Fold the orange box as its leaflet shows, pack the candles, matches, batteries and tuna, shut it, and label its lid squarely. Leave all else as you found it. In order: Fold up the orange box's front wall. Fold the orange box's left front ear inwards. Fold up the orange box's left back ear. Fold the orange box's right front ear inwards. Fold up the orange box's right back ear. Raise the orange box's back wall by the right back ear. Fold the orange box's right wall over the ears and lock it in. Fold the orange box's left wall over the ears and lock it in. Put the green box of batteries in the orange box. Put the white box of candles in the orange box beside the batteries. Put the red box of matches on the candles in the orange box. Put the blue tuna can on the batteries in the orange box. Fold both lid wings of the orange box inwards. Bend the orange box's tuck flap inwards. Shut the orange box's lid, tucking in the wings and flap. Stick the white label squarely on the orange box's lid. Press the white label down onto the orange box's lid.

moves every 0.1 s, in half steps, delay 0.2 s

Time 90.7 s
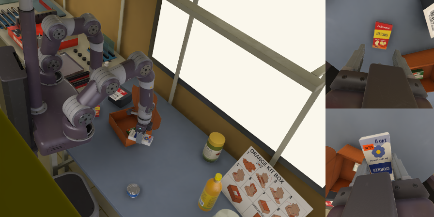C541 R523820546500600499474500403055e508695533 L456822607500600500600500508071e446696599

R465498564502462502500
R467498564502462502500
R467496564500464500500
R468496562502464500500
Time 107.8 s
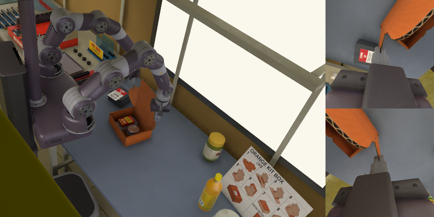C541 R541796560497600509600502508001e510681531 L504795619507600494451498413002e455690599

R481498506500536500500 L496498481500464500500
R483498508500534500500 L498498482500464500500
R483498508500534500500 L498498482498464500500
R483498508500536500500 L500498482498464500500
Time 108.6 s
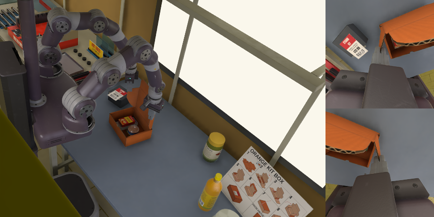C541 R534796561503600507588500453001e505678534 L503795612508600500505499400002e455686594

R486498512502536500500 L504498482498462500500
R486498512500538500500 L504498484498464500500
R488498513500538500500 L504498484500464500500
R490500513502536500500 L506498485500462500500
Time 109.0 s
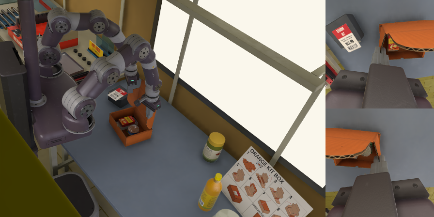C541 R531796563505600506572500431001e502677536 L503795609508600502533500405002e455686591

R490500513502536500500 L506498487500464500500
R490500511500536500500 L506498487500464500500
R493498509500534500518 L506498489500466500518
R498498500500516500500 L500498498498486500500
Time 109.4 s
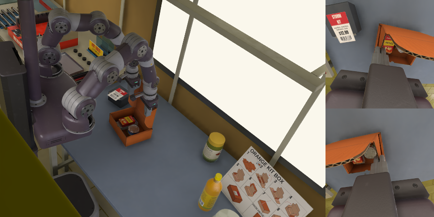C541 R529796566507600504550500414001e500678539 L505795606506600505557500418002e457686588

R503500490502492500530 L493498505498508498530
R504500488502482500500 L491498509500516498500
R504490486500482500510 L489492511500518500510
R506452483500478500500 L486452514500522500500
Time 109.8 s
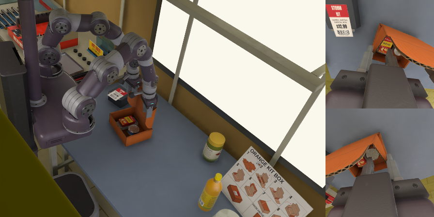C541 R529796567507600503540500409040e500678539 L505795605506600505566500425040e457686588

R513418476500478500468 L486412514500524500474
R531442466497496504500 L490406497498514502500e465452491
R552486460495512509460 L501416476497504504460e476462483
R555524465495518509481 L518424468497498506476e488470480
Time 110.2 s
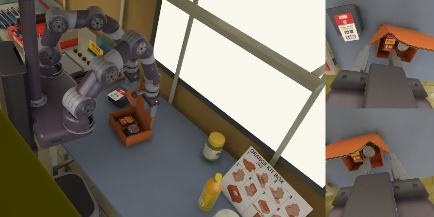C541 R531787563507600504554500416048e498671533 L503785608507600504553500415049e452679589

R544546474495514507500 L530434470497496506500e504480484
R522562485497508504500e522528503 L550458474497498506500e535494493
R503566496 L567482479497498506500
R498544500 L575496482497498506500
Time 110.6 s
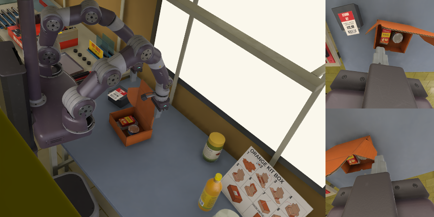C541 R542790556500600501546501411000e507676530 L506769603504600502552500415000e448672585

R498512500 L573498485498498502500
L546498490498498500500
R496498499
hold
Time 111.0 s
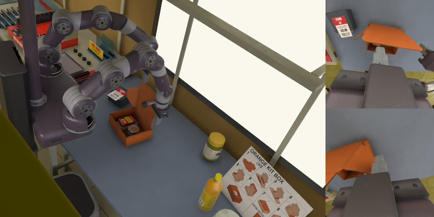C541 R542799555500600500545501411000e511683532 L522767599500600500554500416000e462677585

Le510492501
L498498500
hold
hold
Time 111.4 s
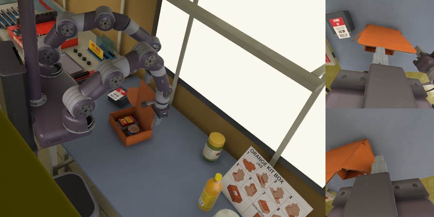C541 R542799555500600501545501411000e511683532 L524767598500600500554500416000e464677585

L500506500
L500514502
L501518504
L498518502
